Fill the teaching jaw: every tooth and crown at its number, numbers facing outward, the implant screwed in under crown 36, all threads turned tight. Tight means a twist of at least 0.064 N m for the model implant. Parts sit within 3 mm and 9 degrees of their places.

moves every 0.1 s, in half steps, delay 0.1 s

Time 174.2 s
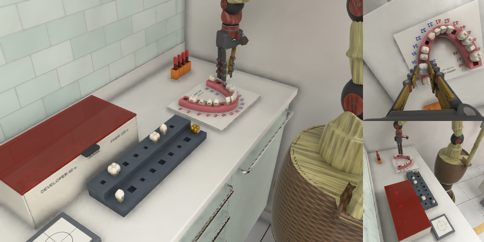C536 R548656548500600499418500443029e588520476

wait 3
R501510495502498499500
R500522493502496499500
R500524493500496500500
R501512497
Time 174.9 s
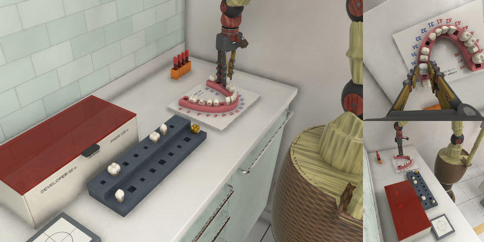C536 R548660547500600500419500442029e587522477

R502506499
R502506496
R501512497
R501514497
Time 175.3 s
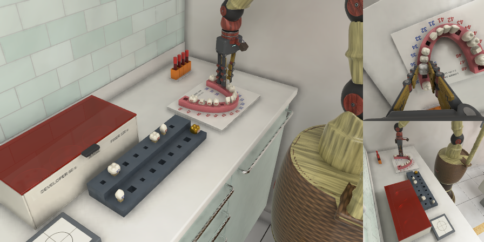C536 R549662547500600500419500442029e587522478

R501512497
R501506497
hold
hold
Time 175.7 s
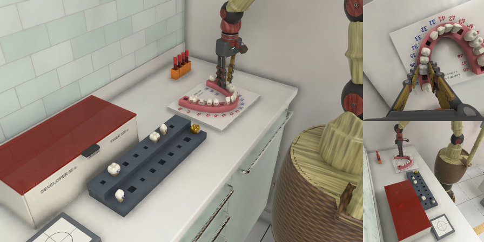C536 R549664547500600500419500442029e586523479

R501500497
R501498497500500500510
hold
hold
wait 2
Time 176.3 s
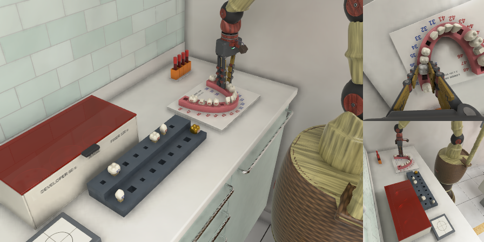C536 R549664547500600500419500442030e586524479

R501496497
hold
hold
hold
R501476497
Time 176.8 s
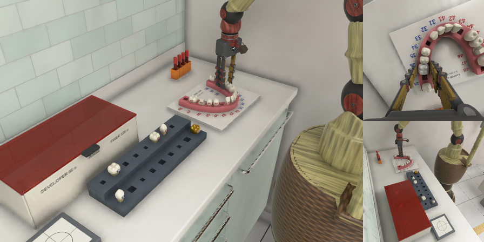C536 R549664547500600500419500442039e586524479

R499454494500498500500
R490430483501488502500
R479424464500474500495
R458436437502458499500
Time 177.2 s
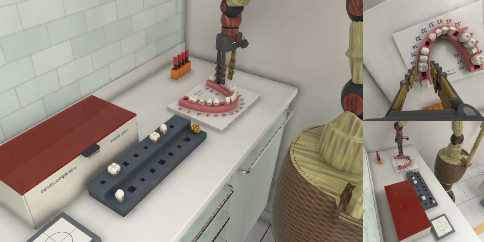C536 R548656546500600500421500439039e588520475

R441460412500446500500
R429482396499436498500
R425490393497432499500
R425496393498426501500
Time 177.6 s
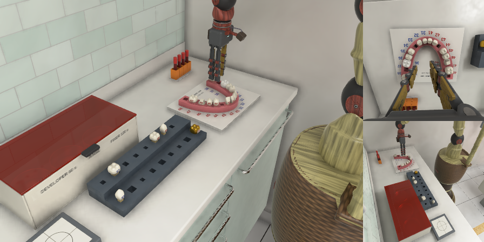C536 R537647531500600501447501415035e587514463

R428498394498422501500
R430498393498420501500
R427498392498422501500
R427498392498422501500
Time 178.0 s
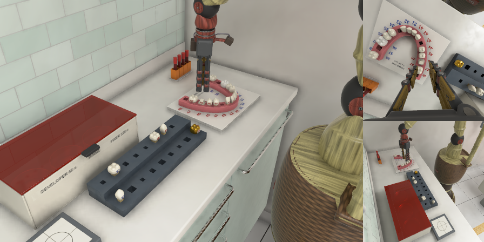C536 R521647509501600501498501400034e582512453

R426498395498422501500
R427498397498426501500
R427498397498430501500
R432498401498438501500
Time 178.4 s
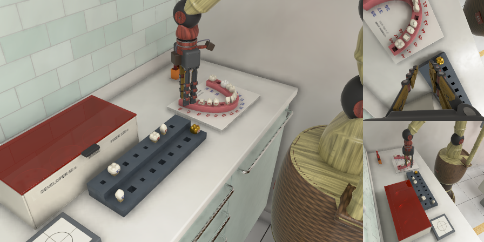C536 R506647488501600501549500413034e576512445

R439500408497448502500
R448502424497462502500
R458504441497474502500
R477512465498486501500
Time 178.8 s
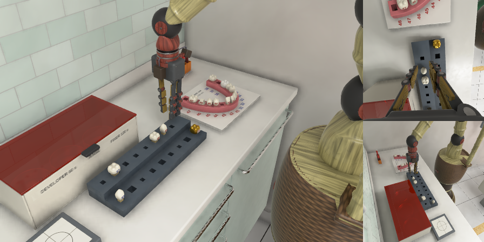C536 R493647469501600501578500437034e570513439

R494522485
R502516499
R502504503499500503500
hold
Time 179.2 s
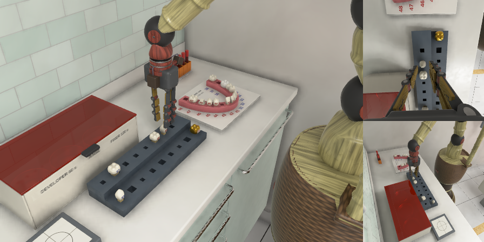C536 R489651465501600500582499442034e566515438

hold
hold
hold
hold
R505496504
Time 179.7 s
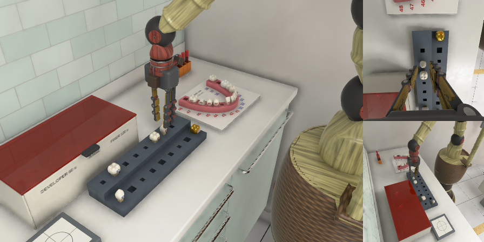C536 R489651465500600500582500442034e567515438

hold
hold
hold
R503498501
hold
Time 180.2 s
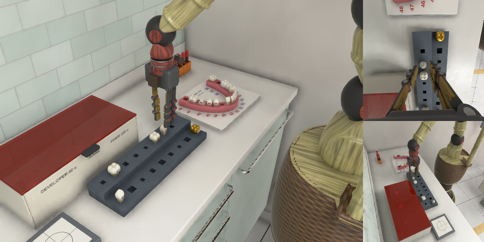C536 R490651465500600500582500442034e567515438

hold
hold
R503508501
R504520502
R504532502
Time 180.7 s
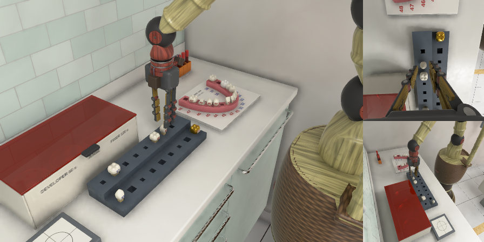C536 R490653465500600500582500442034e567515439

R503534501
R504530500
R503520501
R503508501
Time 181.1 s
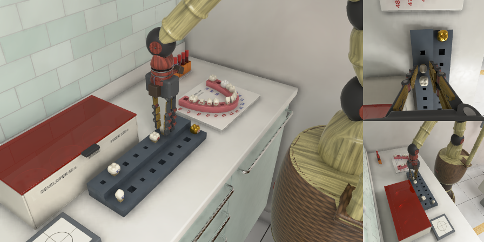C536 R490660466500600500582500442034e563518440

hold
hold
R503498501500500500466
hold
hold
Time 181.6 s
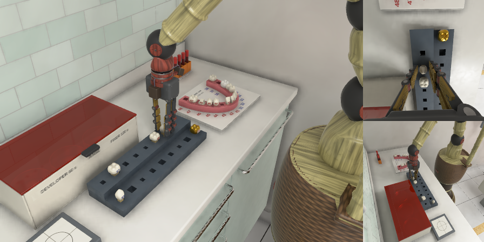C536 R490661466500600500582500442034e562519440

hold
hold
hold
hold
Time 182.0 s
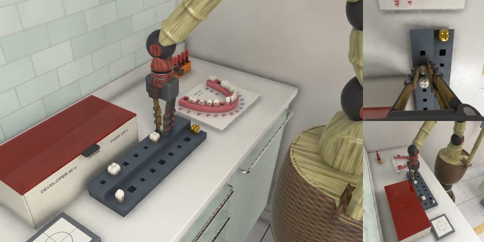C536 R490661466500600500582500442021e562519440

hold
hold
hold
hold
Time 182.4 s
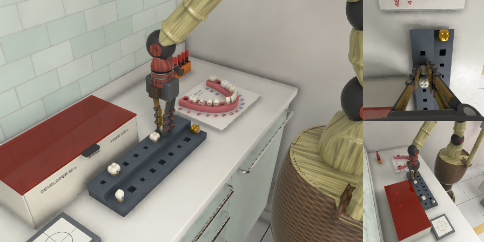C536 R490661466500600500582500442020e562519440

hold
R503472501
R506448503500502500500
R522426517500510500500
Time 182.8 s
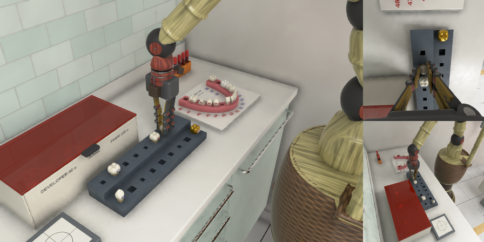C536 R490656466500600500581500442020e565517439

R545426536500518500500
R572442562498530501500
R593466582499540498500
R603488592499546498500
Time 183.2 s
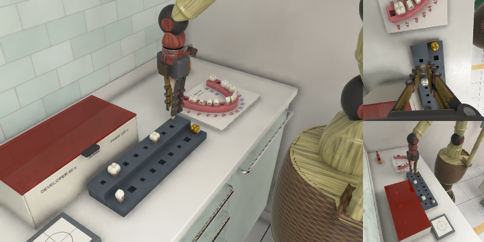C536 R500645474499600500571500430020e574511440

R603496595501550497500
R604498594502550499500
R606498593502550499500
R604498590501544497500
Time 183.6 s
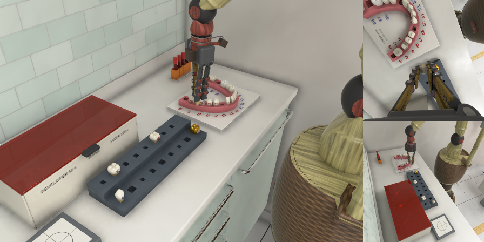C536 R520645493499600499543500410020e585508444

R596500587502540496500
R581502575502530496500
R567506558503520498500
R541516534502510499500
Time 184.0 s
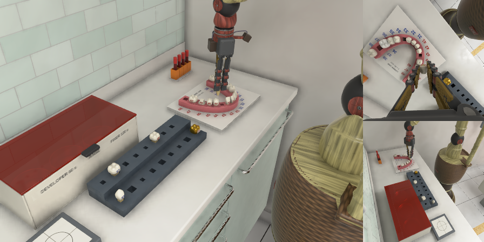C536 R539645510499600499519499402020e592508449

R517526513
R503520501
hold
R501498497
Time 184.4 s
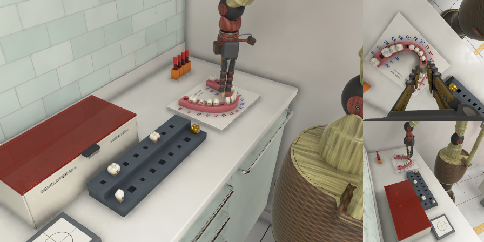C536 R542649513500600500517500401020e592509453

hold
hold
hold
hold
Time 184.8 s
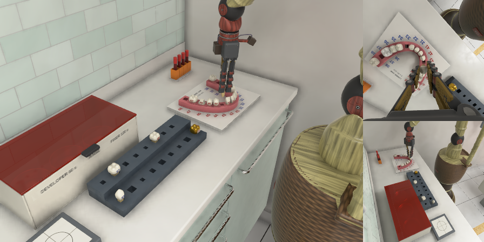C536 R542649513500600500517500401020e592509453

R501498497
hold
R501496497
hold
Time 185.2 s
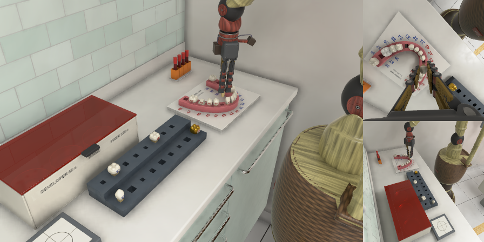C536 R542649512500600500517500401020e592509453

hold
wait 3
R503502498
R503508498
R503518498
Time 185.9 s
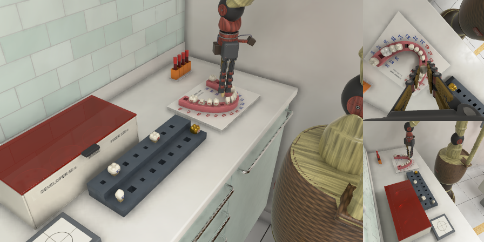C536 R542650512500600500517500401020e592509453

R502524499
R502528499
R502526499
R502522499
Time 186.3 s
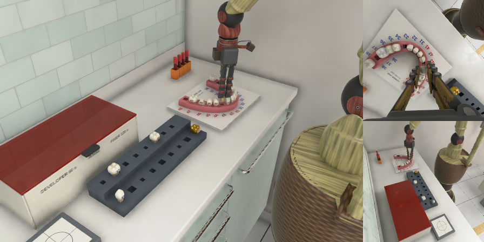C536 R542655512500600500517500401020e590511455

R502520499
R502524499
R503528498
R502524499
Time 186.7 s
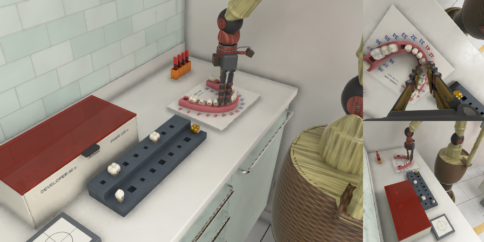C536 R542661512500600500517500401020e588513458

R502516499
R502508499
R502504499
hold
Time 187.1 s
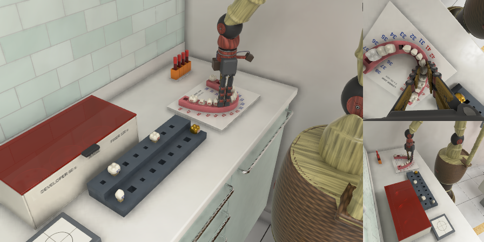C536 R542664512499600500517500401020e586515459

R502504499
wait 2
R502500499
R502498499502500499510
hold
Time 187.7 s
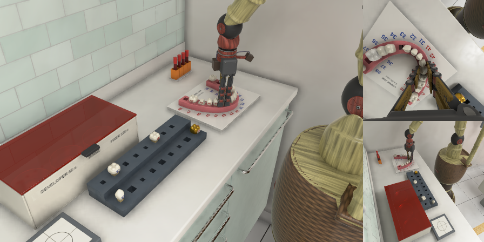C536 R542664512500600500517500401019e586515460

hold
hold
hold
hold
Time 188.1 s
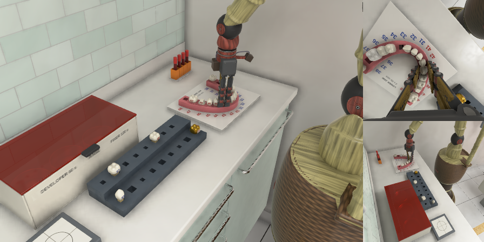C536 R542664513500600500517500401028e586515459

hold
hold
hold
R502474499
R500452496
